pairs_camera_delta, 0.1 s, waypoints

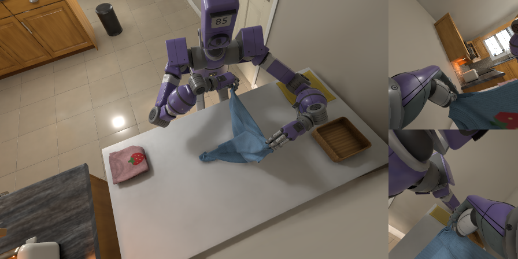R 187 -218 959, 50 24 83, 77 -56 -30, 0, tips 11 48 121, 23 49 123, 3 60 126, -13 51 122. L 318 54 802, -61 60 51, 56 -12 82, 0, tips 15 -47 121, 22 -55 125, 4 -53 124, -12 -50 122. Base. Camera 1833, -9 -47 -88

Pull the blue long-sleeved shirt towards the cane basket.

R: position x=+13 y=-1 z=+12 rotation rx=-0.7 ry=-1.1 rz=+0.7 thumb thumb_x=+8 thumb_y=+25 thumb_z=-14 index index_x=-4 index_y=-14 index_z=-7 middle middle_x=+1 middle_y=-15 middle_z=-7 ring ring_x=+0 ring_y=+0 ring_z=-1 | L: position x=+12 y=-1 z=+12 rotation rx=-0.1 ry=-0.2 rz=+0.3 thumb thumb_x=+5 thumb_y=-26 thumb_z=-15 index index_x=-3 index_y=+21 index_z=-10 middle middle_x=+1 middle_y=+7 middle_z=-4 ring ring_x=+0 ring_y=-1 ring_z=+0 | base forward=+0 left=+0 turn_left=+0.0
